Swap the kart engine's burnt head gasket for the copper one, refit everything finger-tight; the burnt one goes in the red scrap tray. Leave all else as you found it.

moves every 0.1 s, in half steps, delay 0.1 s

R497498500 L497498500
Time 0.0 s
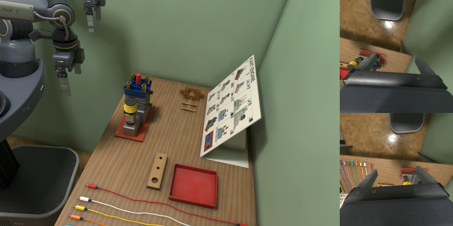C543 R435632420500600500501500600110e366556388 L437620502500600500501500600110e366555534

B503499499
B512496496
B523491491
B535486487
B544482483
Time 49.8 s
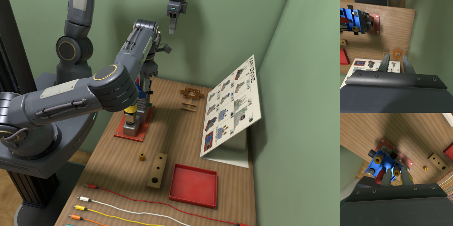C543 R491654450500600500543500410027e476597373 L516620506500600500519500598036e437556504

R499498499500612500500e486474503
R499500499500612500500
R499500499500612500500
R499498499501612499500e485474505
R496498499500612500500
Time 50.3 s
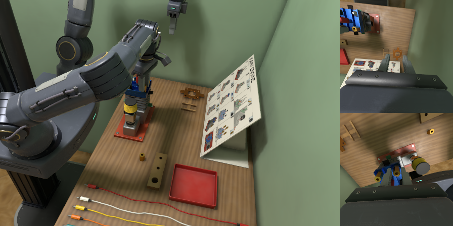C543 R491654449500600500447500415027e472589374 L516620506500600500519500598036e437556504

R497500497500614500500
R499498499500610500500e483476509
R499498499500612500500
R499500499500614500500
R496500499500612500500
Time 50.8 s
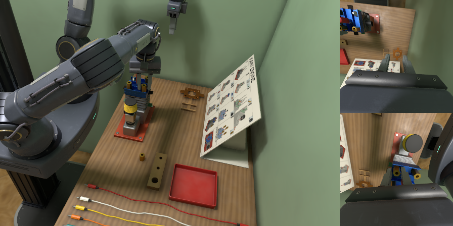C543 R491654449500600500400500500027e468582376 L516620506500600500519500598036e437556504

R496498499500610500500e481476512
R497498497500610500500
R499498499500612500500
R499500499501612499500e478480515
R499498499500612500500
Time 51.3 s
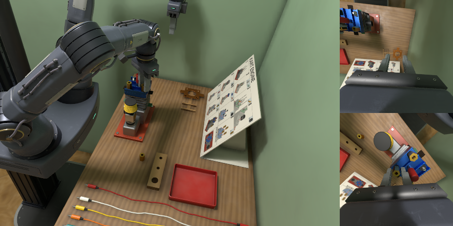C543 R491654450500600500446500584027e462575380 L516620506500600500519500598036e437556504

R497498497500612500500
R497498497500612500500
R496500499500610500500e481482518
R497500500500612500500
R499500499501612499500
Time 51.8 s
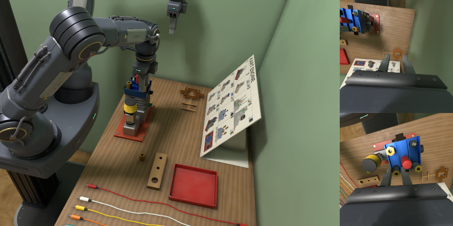C543 R491655449500600500542500591027e456570384 L516620506500600500519500598036e437556504

R499498499500614497500
R497498497500590500500
R499498499500546500500
Re503504497
hold
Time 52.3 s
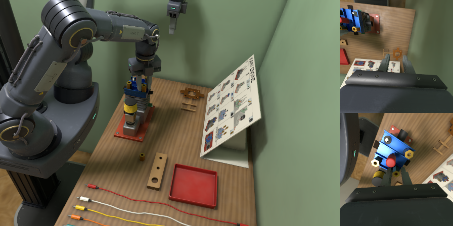C543 R491655449500600500591500541027e450566389 L516620506500600500519500598036e437556504

hold
hold
R496498499500500500474
hold
hold
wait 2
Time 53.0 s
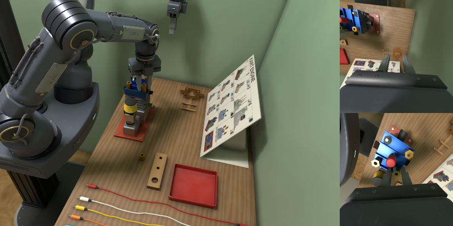C543 R491655450500600500591500541021e451567388 L516620506500600500519500598036e437556504

hold
R499498499500476500500
R499498499500432500500
R499498499500400500500
R499498499500388500500
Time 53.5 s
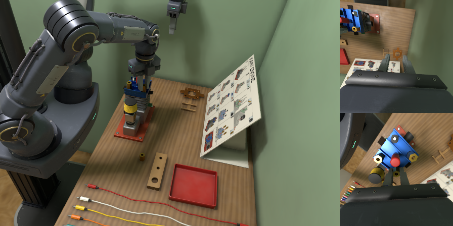C543 R491655449500600500574500567018e452568387 L516620506500600500519500598036e437556504

R499498499500388500500e528520477
R499498499500388500500
R500496500500386500500
R500496500500388500500
R500496500500386500500e526524481
